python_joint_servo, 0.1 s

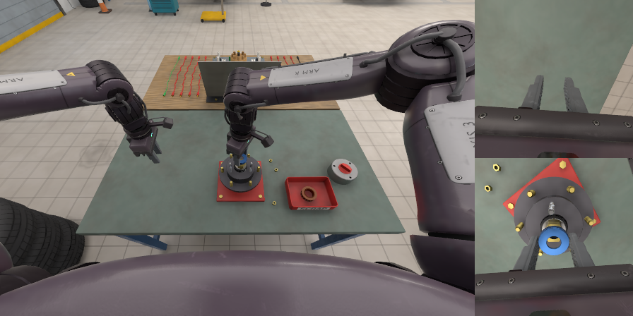R joints 106 10 -115 90 -68 16 108, 479 -11 180, 0 0 -100, -87 49 0, 44. L joints 116 52 -126 103 -72 12 -127, 479 288 193, 0 0 -100, -100 -9 0, 30. Torso joints 784. Base. Head 0 55. Camera 129 2 684, 57 0 -82, 0 -100 0
right.servo_j([1.850, 0.181, -2.000, 1.574, -1.191, 0.273, 1.893])
right.gripper.move(0.044)
left.servo_j([2.024, 0.909, -2.202, 1.799, -1.251, 0.202, -2.215])
left.gripper.move(0.030)
torso.move(0.784)
base.move(0.000, 0.000, 0.000)
head.move(-0.001, 0.961)

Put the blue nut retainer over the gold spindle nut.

right.servo_j([1.851, 0.187, -2.000, 1.578, -1.191, 0.273, 1.891])
right.gripper.move(0.034)
head.move(0.001, 0.962)
